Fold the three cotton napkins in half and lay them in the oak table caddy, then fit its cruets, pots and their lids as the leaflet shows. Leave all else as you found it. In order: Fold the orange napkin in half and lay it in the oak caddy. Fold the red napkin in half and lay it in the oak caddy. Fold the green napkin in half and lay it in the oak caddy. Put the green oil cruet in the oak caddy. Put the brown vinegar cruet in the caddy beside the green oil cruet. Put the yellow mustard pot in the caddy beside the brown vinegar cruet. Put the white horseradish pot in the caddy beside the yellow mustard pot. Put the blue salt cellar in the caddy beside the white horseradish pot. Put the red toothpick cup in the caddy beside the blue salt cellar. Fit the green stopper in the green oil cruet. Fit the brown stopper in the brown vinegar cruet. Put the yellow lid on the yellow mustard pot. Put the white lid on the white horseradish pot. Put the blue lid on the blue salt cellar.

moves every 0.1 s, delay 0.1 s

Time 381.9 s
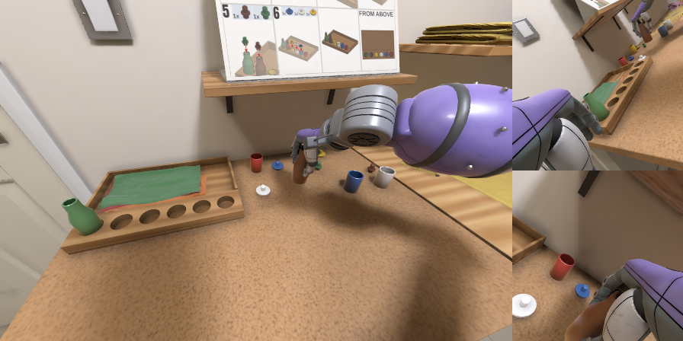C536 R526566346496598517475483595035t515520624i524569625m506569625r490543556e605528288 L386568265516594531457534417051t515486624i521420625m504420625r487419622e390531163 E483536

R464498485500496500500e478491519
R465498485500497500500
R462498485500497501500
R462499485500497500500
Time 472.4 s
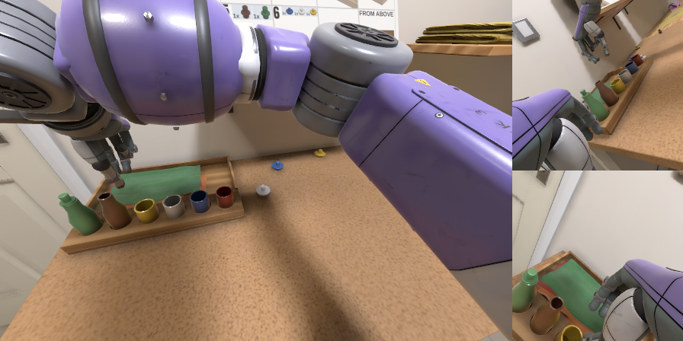C536 R438550315498600503457496590028t515526624i524568625m506568625r490540566e524509305 L386568265516594531457534417051t515486624i521420625m504420625r487419622e390531163 E483536

R544505510500505499500
R544506511499505500500
R545505511499505500500
R545505512499504499500
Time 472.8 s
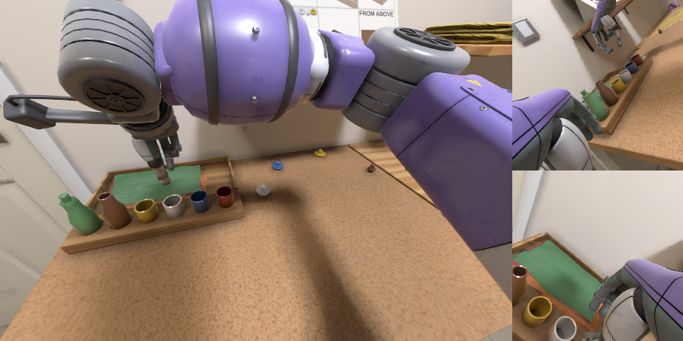C536 R457551320498600504464496593028t515526624i524568625m506568625r490540566e541510309 L386568265516594531457535417051t515486624i521420625m504420625r487419622e390531163 E483536

R543506512500504499500
R543506512500505499500
R544506512500505499500
R544505512500505500500
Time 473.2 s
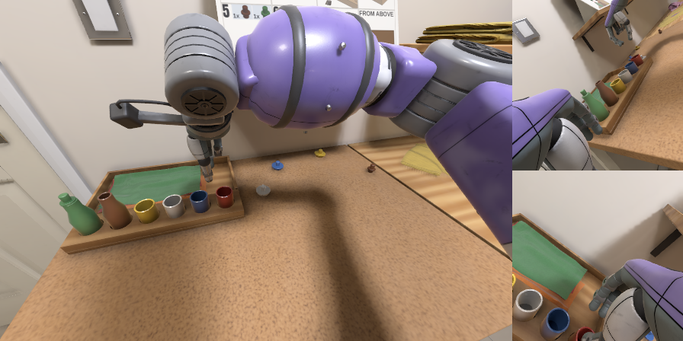C536 R476554325499600504470496595028t515526624i524568625m506568625r490540566e559513309 L386568265516594531457535417051t515486624i521420625m504420625r487419622e390531163 E483536

R544505513499505500500
R543505514499505500500e539504487
R542505513500505499500
R543505513500505499500
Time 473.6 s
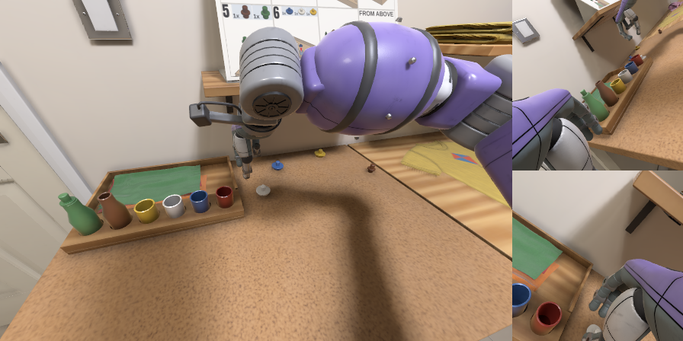C536 R495556331499600503477497597028t515526624i524568625m506568625r490540566e577516305 L386568265516594531457534417051t515486624i521420625m504420625r487419622e390531163 E483536

R543506514500505500500
R543506514500505500500
R543506514500505500500
R544506515500505499500
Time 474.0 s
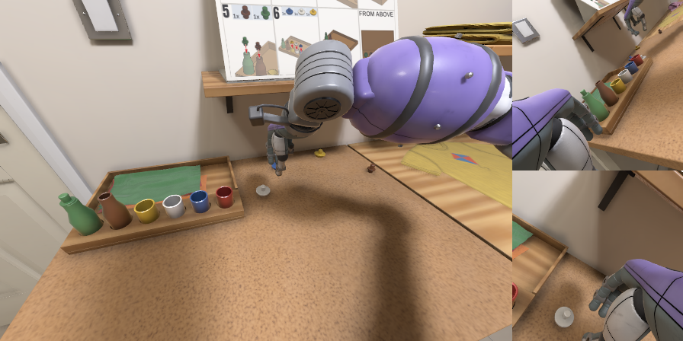C536 R513559337499600503485496599028t515526624i524568625m506568625r490540566e592520298 L386568265516594531457534417051t515486624i521420625m504420625r487419622e390531163 E483536

R544506515500505499500
R542506514500505500500
R542506514500505500500
R542507515500505500500
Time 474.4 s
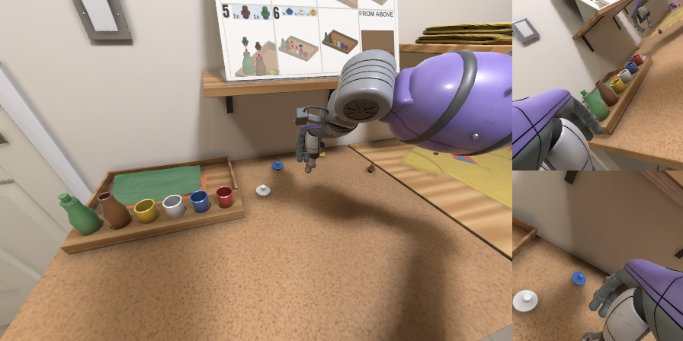C536 R532561343500600503492497600028t515526624i524568625m506568625r490540566e604525289 L386568265516594531457534417051t515486624i521420625m504420625r487419622e390531163 E483536

R543507516500505500500
R541507515500504500500
R542507515501504500500
R541507515501505500500
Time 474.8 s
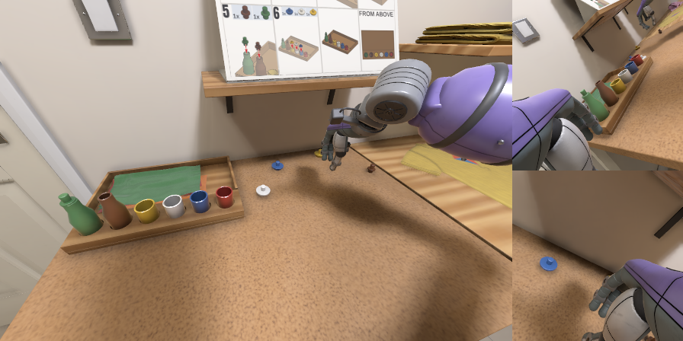C536 R550564350500600503499497600028t515526624i524568625m506568625r490540566e611528280 L386568265516594531457534417051t515486624i521420625m504420625r487419622e390531163 E483536

R541507515500505499500
R543507518500505499500
R544507520500504500500
R544507523500504500500
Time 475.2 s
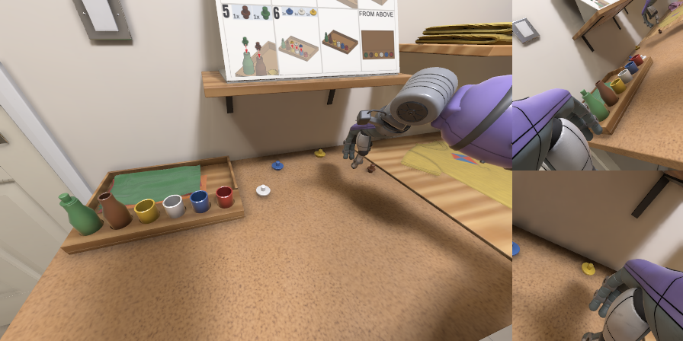C536 R568567357501600503506497600028t515526624i524568625m506568625r490540566e615530274 L386568265516594531457534417051t515486624i521420625m504420625r487419622e390531163 E483536

R543507525500505500500e500498500
R540508526501505500500e499498504
R537510525501504500500e497499506
R531514522
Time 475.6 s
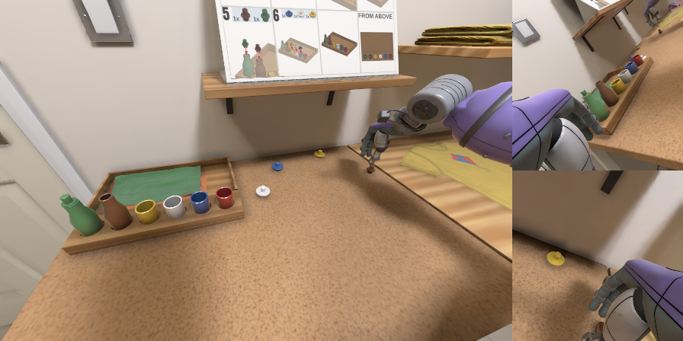C536 R586571368500600503512497599028t515526624i524568625m506568625r490540566e615530274 L386568265516594531457534417051t515486624i521420625m504420625r487419622e390531163 E483536

R523517518501502499500
R514523511501501499500
R507525506
R502520503
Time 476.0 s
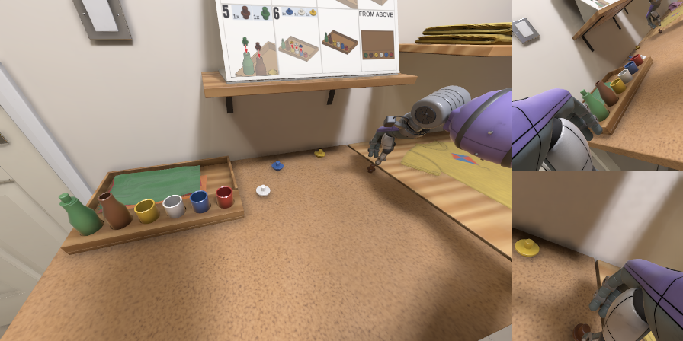C536 R596578375501600503515497599028t515526624i524568625m506568625r490540566e613531277 L386568265516594531457534417051t515486624i521420625m504420625r487419622e390531163 E483536

R500513501
R500505500
hold
R500500500
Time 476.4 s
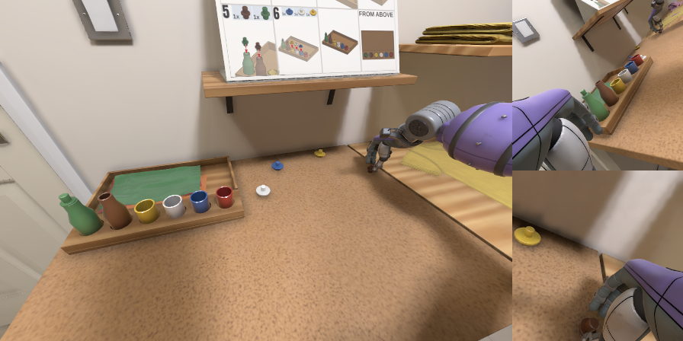C536 R597584376501600503515497599028t515526624i524568625m506568625r490540566e613532278 L386568265516594531457534417051t515486624i521420625m504420625r487419622e390531163 E483536

hold
Rt500502500i500497500m500497500
R499500499t500503500i500498500m500498500
Rt500507498i500496499m500496498r500500498
R499500499t499503500i500496500m500496500r500501500
Rt499503500i500496500m500495500r500500501
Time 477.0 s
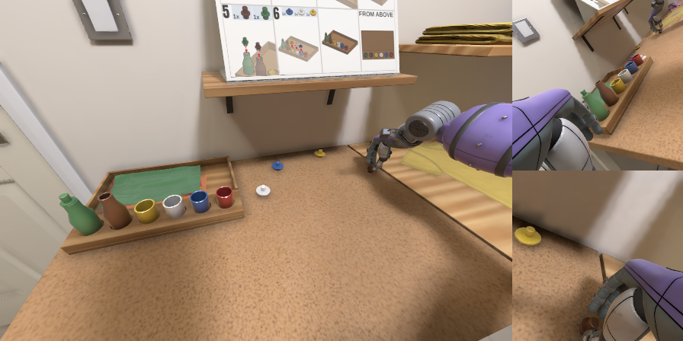C536 R597584376501600504515496599020t516530623i524565625m506565624r490540565e613532278 L386568265516594531457534417051t515486624i521420625m504420625r487419622e390531163 E483536

Ri500497500r500500501
Rt500502501i500496500m500495500
Rt500503500i500496500m500495500
Rt500504500i500496500m500495500
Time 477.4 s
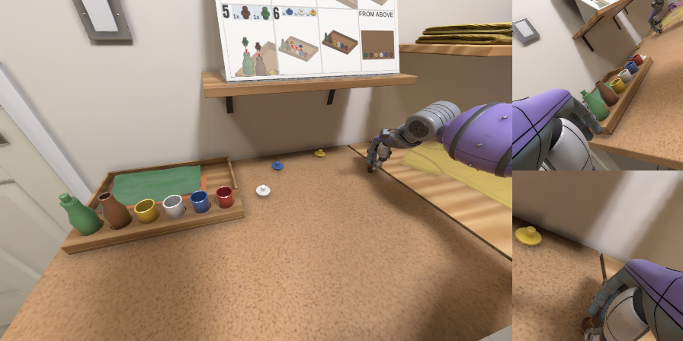C536 R596584376501600504515496599013t515532624i524561625m506560625r490540566e613532278 L386568265516594531457534417051t515486624i521420625m504420625r487419622e390531163 E483536

Rt500505500i500495500m500495500
Rt500499500i500495500m500495500
Rt500502499i500499499m500499499
Rt501508497i499499499m500498498r500500498
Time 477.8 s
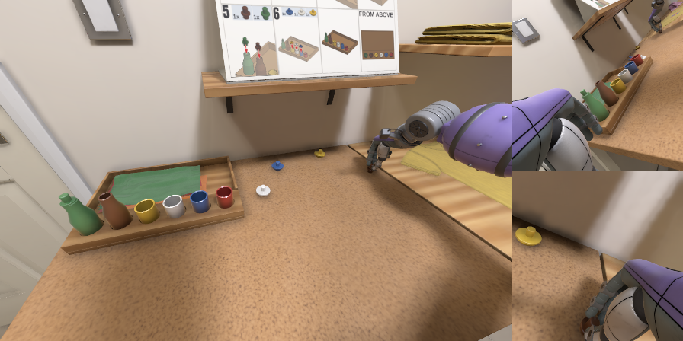C536 R596584376501600504515496599009t515532625i524556626m506555626r490540566e613532278 L386568265516594531457534417051t515486624i521420625m504420625r487419622e390531163 E483536

Rt502515496i499498499m500497498r500500497
Rt501514496i499496499m500495498r500500497
Ri499493498r500500497
Ri499492497m499493497r500500497
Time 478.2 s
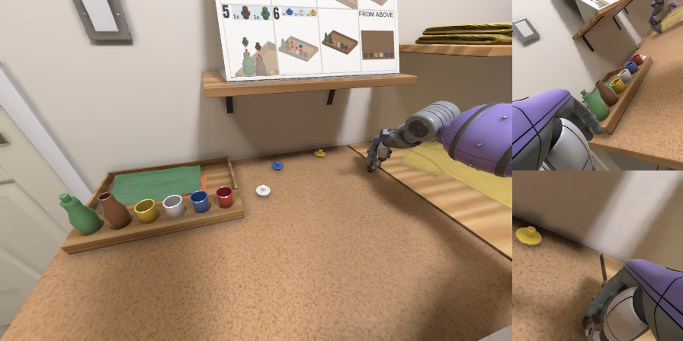C536 R596584376501600504515496599006t516536624i524558626m507556625r490540563e613532278 L386568265516594531457534417051t515486624i521420625m504420625r487419622e390531163 E483536

Rr500500497
Rr500500497
hold
R500496500500500501500m500495498r500501497
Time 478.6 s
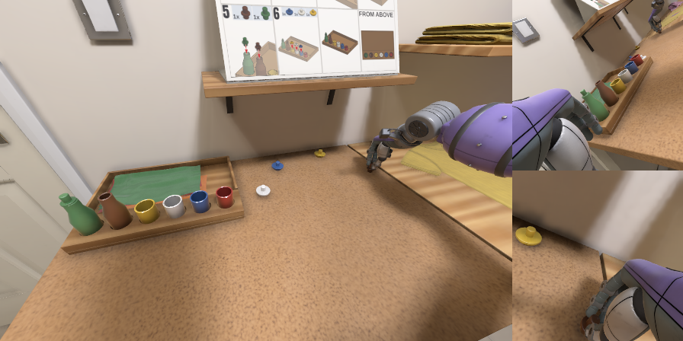C536 R596584376501600504515496599005t515536624i524557625m506554625r490540559e613532278 L386568265516594531457534417051t515486624i521420625m504420625r487419622e390531163 E483536

R500491499501500503500
R500485498501499503500
R497481495501499502500m500496498r500501499
R485479488501498501500
